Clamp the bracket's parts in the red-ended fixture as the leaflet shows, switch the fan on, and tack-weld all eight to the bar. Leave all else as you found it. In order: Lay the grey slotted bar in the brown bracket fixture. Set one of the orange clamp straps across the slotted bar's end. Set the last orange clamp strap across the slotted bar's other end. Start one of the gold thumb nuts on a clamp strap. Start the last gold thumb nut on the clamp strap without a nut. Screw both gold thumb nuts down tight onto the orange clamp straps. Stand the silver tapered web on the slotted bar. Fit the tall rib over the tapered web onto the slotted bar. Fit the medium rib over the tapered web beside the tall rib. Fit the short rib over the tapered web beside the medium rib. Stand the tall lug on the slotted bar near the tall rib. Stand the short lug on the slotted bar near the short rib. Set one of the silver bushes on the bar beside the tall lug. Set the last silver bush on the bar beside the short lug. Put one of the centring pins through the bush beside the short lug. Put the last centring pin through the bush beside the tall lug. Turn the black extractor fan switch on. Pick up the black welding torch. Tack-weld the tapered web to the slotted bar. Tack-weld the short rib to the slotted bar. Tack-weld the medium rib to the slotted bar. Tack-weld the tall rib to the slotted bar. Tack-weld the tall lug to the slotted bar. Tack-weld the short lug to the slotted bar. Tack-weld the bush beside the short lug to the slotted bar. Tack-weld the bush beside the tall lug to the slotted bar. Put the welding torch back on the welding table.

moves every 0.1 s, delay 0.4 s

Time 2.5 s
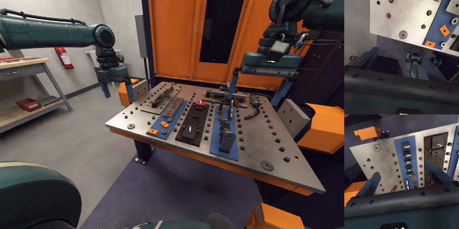C535 R559539331499600499406499533110e596497267 L443553362500600501594500467110e400497300 E519535

hold
B502502501
B506507503
B512515506
B518522509
B523528511
B526532512
B528534513
B528535514
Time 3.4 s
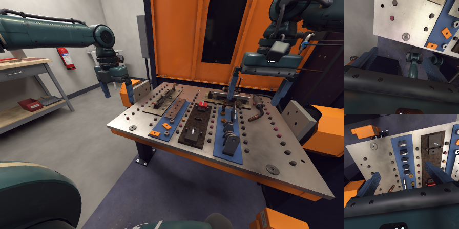C535 R559539331499600500406499533110e596498268 L443553362500600501594501467110e400497300 E519535

B526533513
B524530512
B520525510
B515518508
B509511504
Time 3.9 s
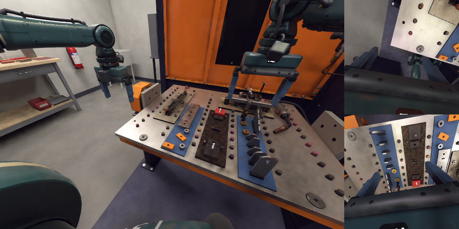C535 R559540331499600499406500533110e596497267 L443553362500600501594500467110e400497300 E519535

B505505500
B512504490
B527506477
B541510466
B545511464
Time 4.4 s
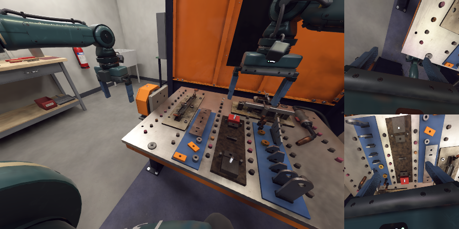C535 R559539331499600499406500533110e596497267 L443553362500600501594500467110e400497300 E519535

B538510469
B523507481
hold
hold
hold
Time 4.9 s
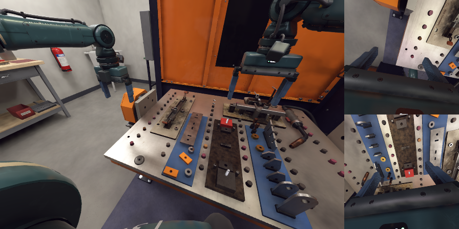C535 R559540331499600499406499533110e596497267 L443553362500600501594500467110e400497299 E519535

hold
hold
hold
hold
E493497
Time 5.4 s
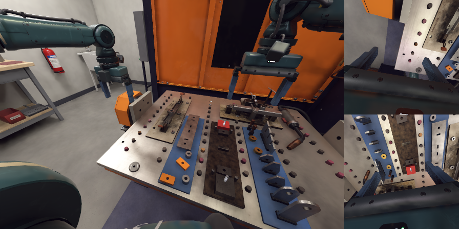C535 R559539331499600499406499533110e596497267 L443553362500600501594500467110e400497300 E519535

E472489
E441477
E407464
E378452
E359445
E352442
E358445
